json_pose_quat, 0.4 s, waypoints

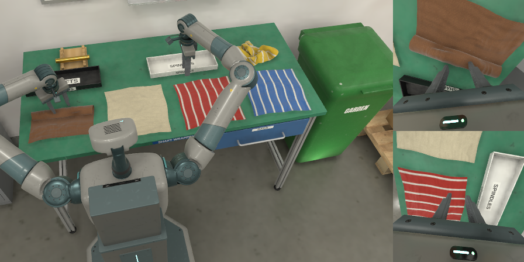R 588 -357 990, 0 0 -100, 100 1 0, 43. L 548 242 899, 21 1 -98, -43 90 -8, 60. Base. Camera -653 -50 2195, 58 -18 -80, -23 -97 5
{"right": {"position": [0.588, -0.357, 0.990], "rotation": [0.001, 0.705, 0.709, 0.001], "gripper": 0.043}, "left": {"position": [0.548, 0.242, 0.899], "rotation": [0.105, -0.223, 0.969, -0.019], "gripper": 0.060}, "base": [0.000, 0.000, 0.000]}

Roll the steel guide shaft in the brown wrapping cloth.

{"left": {"position": [0.532, 0.241, 0.891], "rotation": [0.102, -0.224, 0.969, -0.024]}}
